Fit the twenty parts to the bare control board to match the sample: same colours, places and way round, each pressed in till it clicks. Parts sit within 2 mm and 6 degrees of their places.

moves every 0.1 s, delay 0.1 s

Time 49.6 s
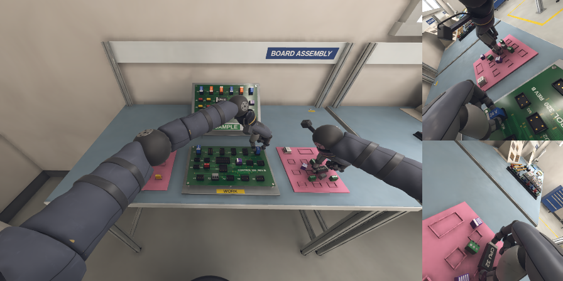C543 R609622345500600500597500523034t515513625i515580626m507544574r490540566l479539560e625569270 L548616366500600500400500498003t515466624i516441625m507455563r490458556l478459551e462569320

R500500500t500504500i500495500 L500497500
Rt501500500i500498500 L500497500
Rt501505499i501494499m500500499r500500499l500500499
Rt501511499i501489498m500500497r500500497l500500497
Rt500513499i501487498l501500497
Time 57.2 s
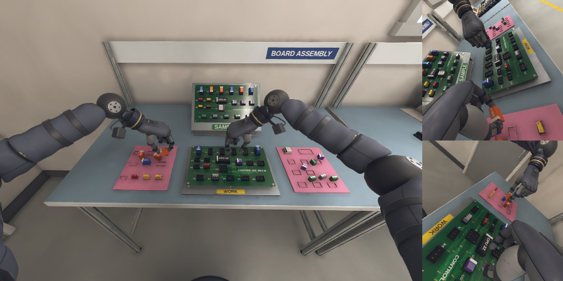C543 R528605353498600500400498496013t515525624i516564625m506543574r490540565l479539560e600568295 L458604353499600500409499459013t515472624i515433625m506455562r490458556l478458551e380566290

R563499501t500504499i500497499m500500499e527496482 L533500510501473500500
R563500500499497499500t500508499i501494498m500500497r500500498l500500498e522497484 L533500510501473500500
R563500500500497499500t500498501i500502500m500500501r500500501l500500501e519496486 L533499509500473500500
R563500501500497499500t500501500i500499500m500500501r500499500l500500501e516495487 L533500509500473500500
R563500501500497499500t500497501i499507502m500500502r500500502 L533500510501472499500
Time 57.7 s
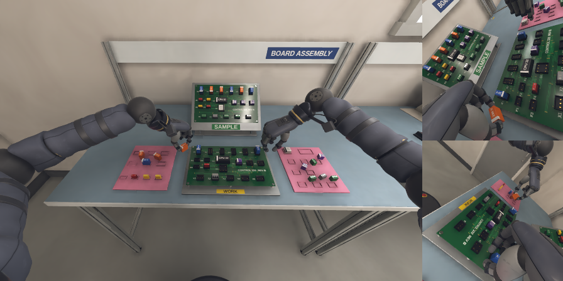C543 R563605354499600500400499491009t515528624i516562624m506544573r490540565l479539559e612566286 L476604358499600499439499421013t515472624i515433625m506455562r490458556l478458551e391567302

R563500500m500500501 L533500510501472499500
R563501500500498499500i499504501 L533500510500473500500t500488497r500499499e541500527
R561503501499497499500 L532501509500474501500
R555507501500497499500 L529504508501476500500
R546511501500498499500 L524508507500480500500
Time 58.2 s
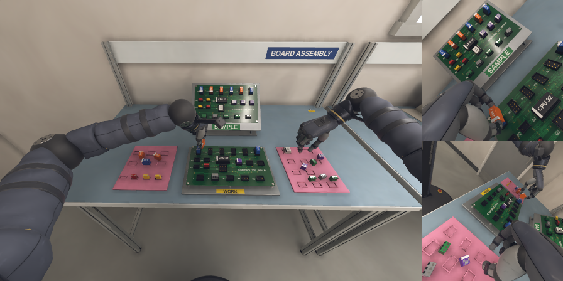C543 R595606354499600500401499486012t515528624i515566625m506544574r490540566l479539559e614564285 L493605364500600500484500401013t515472624i515433625m506455562r490457556l478458551e412568315

R533517500 L517511505500485500500
R519520500500499499500 L510513503500491500500
R508514500 L504510501500496500500
R502504501
hold
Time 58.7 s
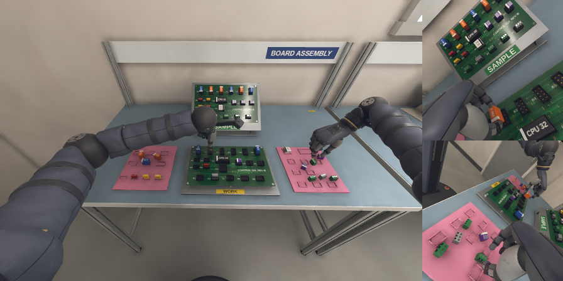C543 R606614354499600500401499485012t515528624i515566625m506544574r490540566l479539559e611565287 L498610365500600500499500400013t514472624i515433625m506455562r490457556l478458551e420571317

R500499500500500499500
R500502500 L501500500
R500510500 L501506501
R499518500500499500500 L500511501500499500500
R500519500 L500512500
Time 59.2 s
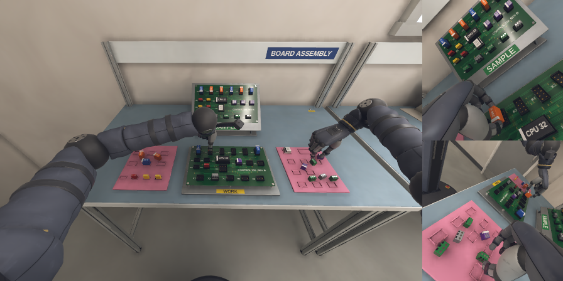C543 R606617355500600500401500484012t515528624i515566625m506544574r490540566l479539559e610566288 L498612366500600500500500400013t514472624i515433625m506455562r490457556l478458551e421572317

R500515500t500504500i500496500 L500510499
R500509500i501495500 L500508499
Rt500504500i501494500 L500507500
R500501500t500503500i501494500
R500501500t500503500i500495500
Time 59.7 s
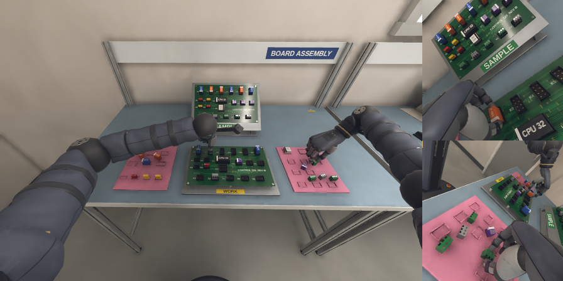C543 R606622355500600500401500484005t515532624i516560626m506544574r490540566l479539559e609568289 L498615366500600500500500400013t514472624i515433625m506455562r490457556l478458551e421574317

Rt500503500i500496500 L500501500
Rt500503499i500496498 L500498500
Rt500508497i501491496m500500497r500500497l500500498 L500498500
Rt501512496i502487495l501500497 L500498500
Ri502488496m500500497r500500497
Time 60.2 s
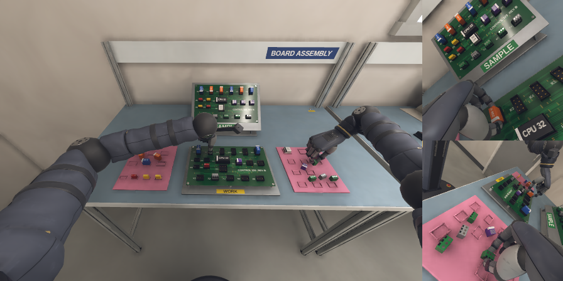C543 R606622355500600500401500484003t515533624i516557625m506544573r490541564l479539558e609568288 L498615366500600500500500400013t514472624i515433625m506455562r490457556l478458551e421574316

Rm500500497r500500497l501501497
R500498499m500500497 Lt501491498i502509498
R500493499m500500497r500500497l500500498 L500499499t500497499i500503499
R499486500m500500497r500500497l500500498e504490498 L500500499t500501500i500499500
R495478499500503500500 L500499500t500502500i500498500
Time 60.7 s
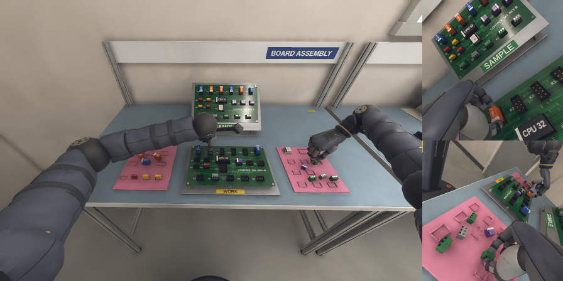C543 R606620355500600500401500484002t515533624i516557625m506544568r491540560l479540554e610568288 L498615365500600500500500400014t514473624i515432625m506455562r490457556l478458551e421574316

R490474497500507500500m500500497r500501497l500501498 L500497500t500503500i500497500
R481472494500513500500 L500490499e500492502
R472473491500519500500i502489496m500500497r499501498l500501498 L499483499t501495500i500503500m500501512r500503511l501503509
R464481488500524500500 L493479497t501495500
R458489487500528501500 L486480494t501495500r500501508
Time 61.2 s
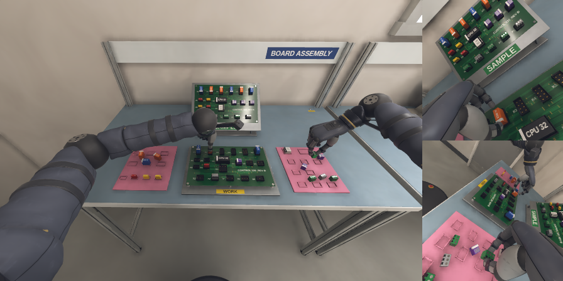C543 R594606351501600500401501512003t515533624i516557625m506544564r490541556l478541551e622564275 L497609365500600500500500400012t515472624i515432625m507457571r490460564l479461557e420571317

R456495487500529501500m500501499r500502499 L474486490i500504500
R455499486500529501500 L463494485500501500500
R455500486501530501500 L452498481i501500500
R455500487501530500500e507494488 L445499478500501500500t501495499i501504499m500500499r500500499l500500499e447494471
R455500487500529501500e502493498 L443499477t499500500i500502500m500500501r501500500l500499500
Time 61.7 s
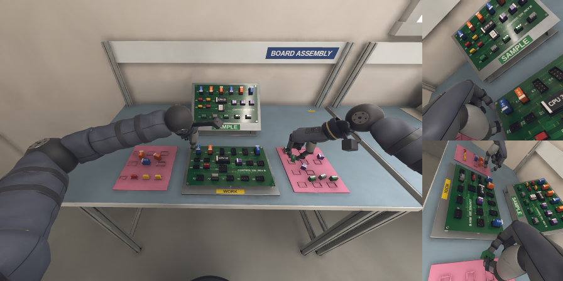C543 R570605344501600500421501562003t515533624i516557625m506545563r490543556l478541551e630564263 L476605356500600501499501400008t515469624i516435625m506456574r490460566l479461559e399568307

R456500486500529501500 L443500477499501500500t500498500i500502500m500501500r500500499
R456500487500529501500 L444500477t500494498i500506498m500500498r500500498l500500498
R456499487500530500500 L444500478500501501500t500499500i499500500m499500500r500500501l500501500
R456500487500530500500 L444501478500501501500t500503501m500500501r500500501
R457501488500529501500 L445503478499501500500
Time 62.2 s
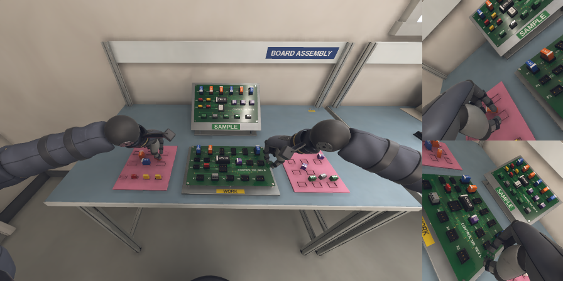C543 R549605337501600500459501591003t515533624i516557625m506545563r490543556l478541551e627563269 L449605345499600501497501400002t515465623i516439624m506456573r490460565l478461559e378564287

R461504490501526501500 L450507480i500499501
R468507491501522500500 L458511483500501500500
R477511493500516500500 L471517488t500501500
R486513496499510500500 L482521492
R494509499499505500500 L491515497
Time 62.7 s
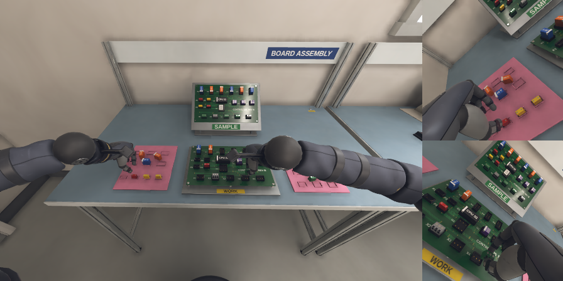C543 R531609332500600500499500600003t515533624i516557625m506545563r490543556l478541551e610569287 L426612336500600500496500400007t515469625i515437626m507457574r490460566l478462559e364555258

hold
R500501499
hold
R500501500 L501501499
R501506501500502500500 L501509499500499500500
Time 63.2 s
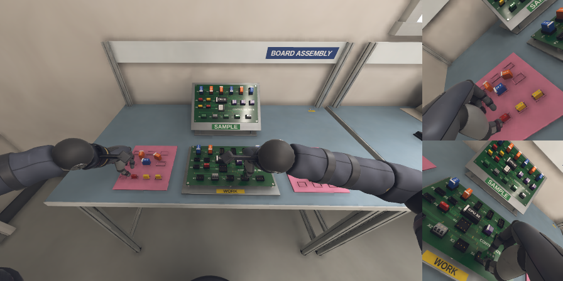C543 R531610332500600500500500600003t515533624i516557625m506545563r490543556l478541551e609570288 L425613336500600500496500400008t515470625i515437626m507457574r490460566l478462559e364555258

R501511502500504500500 L502518500500498500500
R500512501 L502520500500498500500
R500510500 L501516500t500495500i500505500
R500508500e501501499 L500509499t500494500i500506500
R501507500 L500503500i501506500
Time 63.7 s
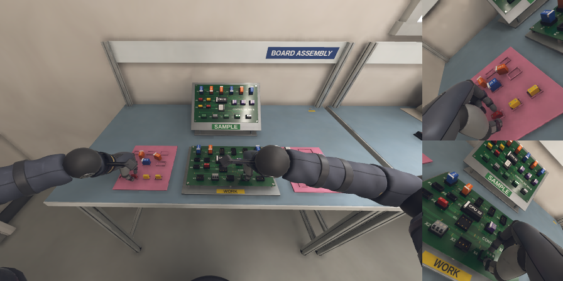C543 R531616332500600500504500600003t515533624i516557625m506545563r490543556l478541551e609573287 L426622335500600500498500400002t515466625i516440626m507457574r490460566l478462559e365557259

L500501500t500495500i501506500
Lt500495500i501506500
R500500500 Lt500499499i500503499
R500497500 Lt500495498i501508497m500500499r500500499l501499500
Lt501490496i502513495m500500497r500500497l501499498
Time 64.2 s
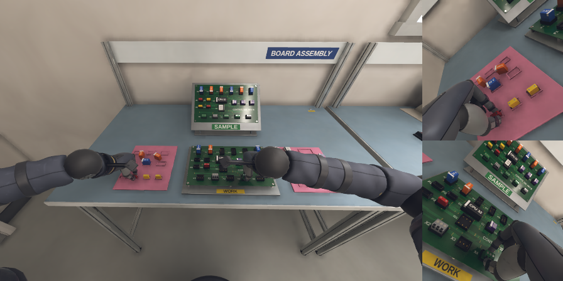C543 R531616332500600500504500600003t515533624i516557625m506545563r490543556l478541551e609572287 L426622335500600500498500400000t515464625i516445626m507457574r490460566l479461559e365557260

Lt501485495i502512494
Lt502485495i502511495m500500497r500500497l501500497
Lm500500497r500500497
Lt501488496m500500497l500500498
Li502514494m500500497r500500497l500500498
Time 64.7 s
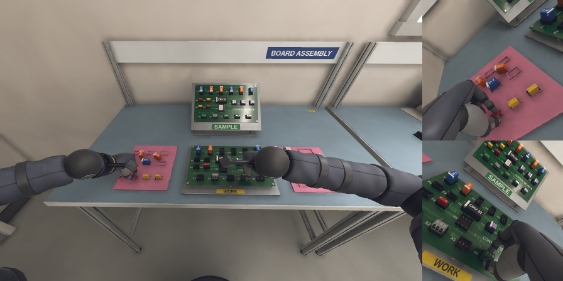C543 R531616332500600500504500600003t515533624i516557625m506545563r490543556l478541551e609572287 L426622335500600500498500400000t515462624i516444626m507456569r490460561l479461555e365557259

Rt501506498i501495498 L500496500
R500499500t500501500i500500501 L500489500m500500497r500499497l500499498
Rt500499500i500501500 L502482500
Rt500497500i500502500 L506476501t502488496m500500497r500499498l500499498
R500494500t500497500i499503499 L513473504
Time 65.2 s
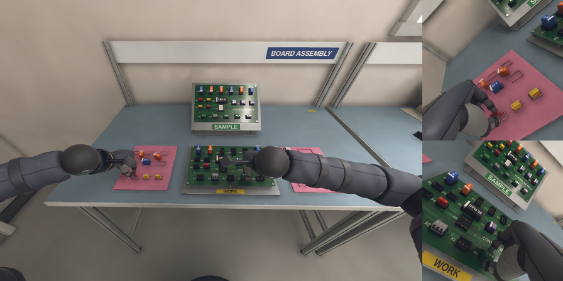C543 R531615332500600500504500600006t515531624i516558626m506545563r490543556l478541551e609572287 L427617335500600500498500400000t515462624i516444626m507456566r490459558l479460553e365556259

R500486500 L522472507m500499498r499499499
R504481500500501500500t500494500i499509500m500499503r500498502l500499501 L530477509r499499499l500499499e511508533
R510480502500503500500t500496500r500499504l500499503 L536485511e515510540
R520483505500505500500t500497500m500499507r500497505l501497504 L539493512
R533489508500509500500i500503500m500500505r500499506l501499505 L539498512
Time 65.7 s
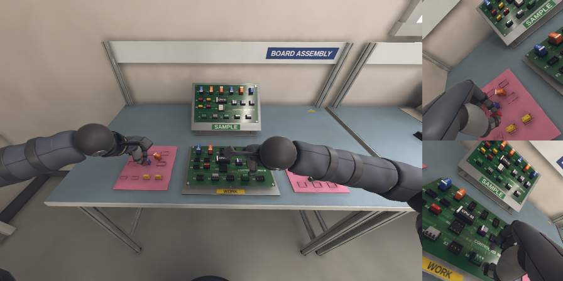C543 R535607333500600500508500600016t515525624i515568625m507544567r490541559l478540554e611568286 L443605341500600500498500400000t515462624i516444626m507455564r490458556l478458551e372561277

R544494512500512500500m500500503 L540499512
R553497513500514500500m500500502r500500504l500500502e523491476 L540500511500499500500
R557499514500515500500m500500502l500500502 L540500511
R559499515500516500500m500500502r500500502 L539499512
R559501515500516500500m500500502l500500502 L539500512e533504531
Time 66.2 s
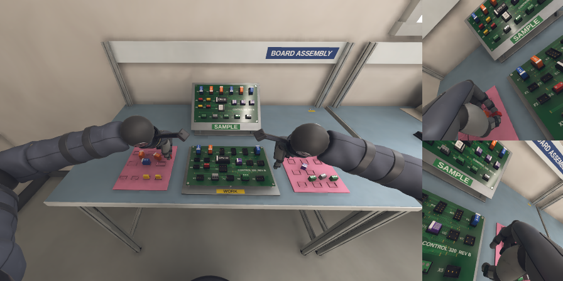C543 R563605341499600500534500594017t515524624i515570625m507544571r490540565l479539558e623565274 L465605347500600500499500400000t515462624i516444625m507455563r490458556l478458551e388568298

R558502515500516499500m500500502 L539501511
R554504514500515499500m500500502 L536503510
R548508512500514500500 L532506509
R537514509500511500500 L525510508
R524520506500507499500 L516513505
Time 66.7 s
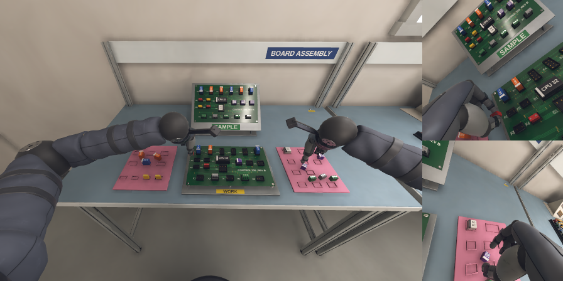C543 R590609348499600499557501582017t515525624i515570625m507544574r490540566l478539559e628565265 L483608353499600500499500400000t515462624i516444625m507455563r490458556l478458551e404571310

R513518503e501503497 L508511503
R505509501501501500500e501499498 L503506501
R501501500501501500500
hold
hold
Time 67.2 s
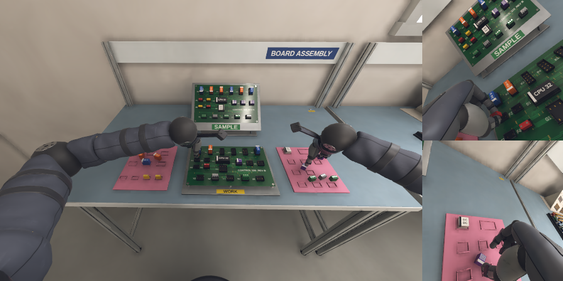C543 R594614349500600500560500580017t515525624i515570625m507544574r490540566l478539559e629566264 L485611354500600500499500400000t515462624i516444625m507455563r490458556l478458551e406572311

R499509500500501500500 L500506500500498500500
R499518499 L500512500500496500500
R499520499500501500500 L501512500
R499516499t500503500i500496500 L501509500
R500509500t500504500 L500508499
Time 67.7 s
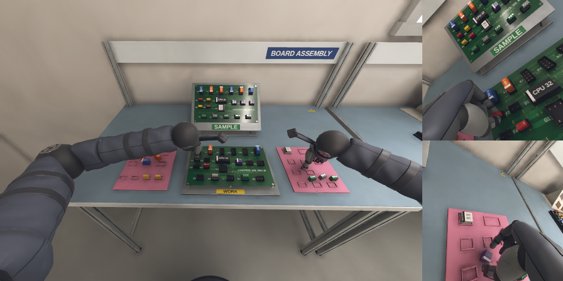C543 R593621348500600500561500579016t515525624i515569625m507544574r490540566l478539559e628569264 L485615354500600500502500400000t515462624i516444625m507455563r490458556l478458551e407575310

R500503500t500504500i500495500 L499507499
Rt500504500i500495500 L500505500
Rt500503500i500495500 L500503500
Rt500503500i500495500 L500500499
Rt500500499i500498500 L500497499
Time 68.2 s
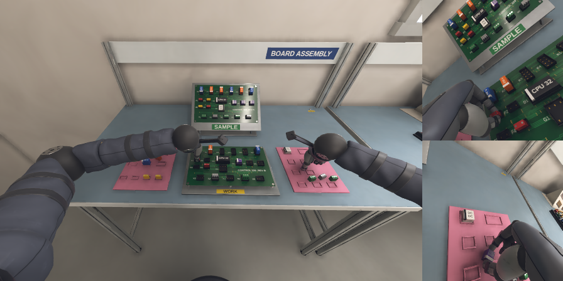C543 R593622349500600500561500579008t515530624i515562626m507544574r490540566l478539559e628569265 L485617354500600500502500400000t515462624i516444626m507455563r490458556l478458551e407576310

Rt501505499i501494498m500500499r500500499l500500499
R500500499t501510497i502490496m500500497r500500497l501500497
Rt501513497i502489496
Rm500500497r500500497l501501497
R500499500t501513497m500500497r500500497l501501497 Lt502492497i502510496m500500499r500499499
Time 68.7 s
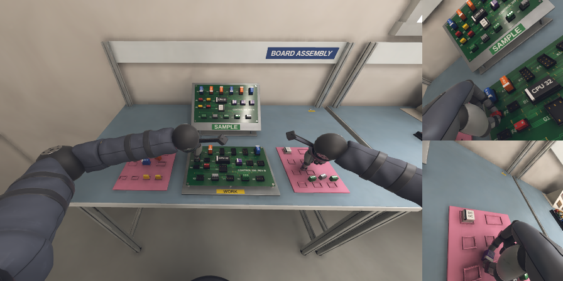C543 R593622348500600500561500579006t515530624i516561625m507544571r490540563l479539556e628569264 L485616354500600500502500400000t515462624i516444626m507455563r490458556l478458551e407575310

R500493499m500500497 Lt501497499i501504499m500500499r500499500
R500486499i501489497m500500497r500500497l500500498 Lt500501500i500499500m500500501r500501500
R497478499500497500500 Lt500502500i500498500m500500501r500501500
R493474500500492500500m500500497r500501497l500500498 L500496500t500503500i499497500
R487472501500485500500 L500490500t500503500e499493502
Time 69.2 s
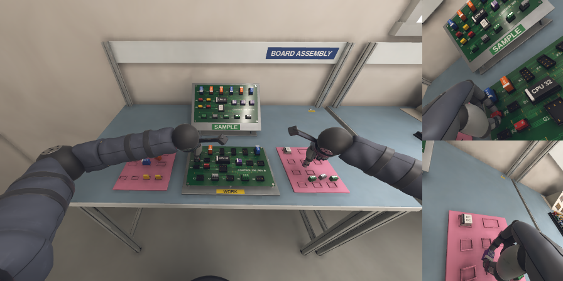C543 R592615348500600500558500581006t515531624i515561625m507544567r490540559l479540553e628567264 L485616354500600500502500400000t515464624i516441626m507455564r490458556l478458551e407575310

R481474501500479500500i502488496m500500497l500501498 L499484499t500504500i499497500m500500501r500500501l500500501e499489503
R477481501500473500500r499501499 L496480498t500504500i499497499m500500502r500501502l500501504
R474489500500469500500e503493496 L492480497i500497499m500503505r500501506l500501503
R472495500500467500500m500501499r499501499l500501499e502496497 L485485495i500498500m500501504r500501504l501502505
R471498501500467501500e499498502 L479491492l500500503
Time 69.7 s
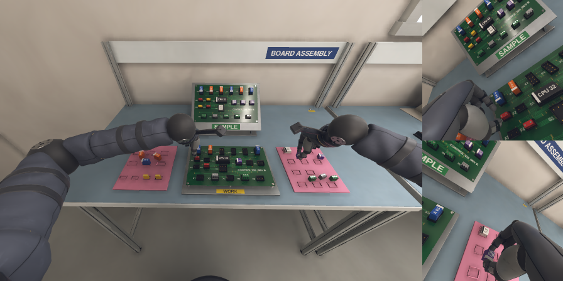C543 R579605349501600500509500600006t515531624i515561625m507544563r490542557l478541551e630563263 L482606352500600500502500400006t515469624i515437625m507457568r490460561l478460555e404570310

R471500501500467501500 L473495490m499500502r500499504l500500503
R471500501500467500500 L469498489500501500500m499500502
R471500501500467500500 L468499489m500500502
R471500501500467501500 L468500488m500500502r500500502l501500501
R472500501500467501500 L468500488m500500502r500501501
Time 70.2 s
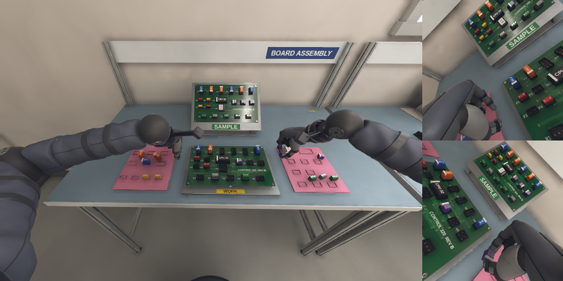C543 R564605349500600500450500586007t515531624i515561625m507545563r490542556l478542551e627563268 L466604346500600501502501400007t515469624i515436626m506457571r490459565l478460558e389568299

R472500501500467500500 L468500488499501500500m500500502r500501501l501501501
R472500501500467500500 L468500489m500500502
R472500500500467500500e482503524 L468500489
R472501500501467501500e480504524 L468501488m500499502
R472501501501467501500e476506526 L469503488
